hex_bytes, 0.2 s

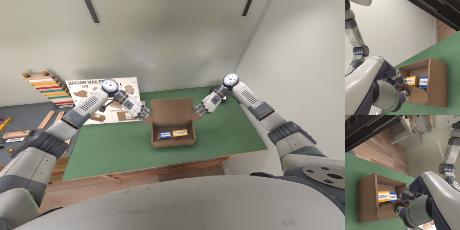R 159 529 382, -46 88 6, -50 -20 -84, 0, tips 16 35 123, 20 46 124, 5 49 125, -12 54 121, -27 60 108. L -156 530 360, 45 88 14, -62 20 76, 0, tips 16 -37 123, 21 -48 124, 2 -51 124, -12 -55 120, -27 -65 108. Base. Head -9 54. Camera 705, 0 81 58, 100 0 0

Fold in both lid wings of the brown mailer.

80F8137FB800800800FFF80080080080080080080080080080080080080080080080F7E57FC800800800FFF8008008008008008007FC80E7EC7FA8177F9800800800800800800800800
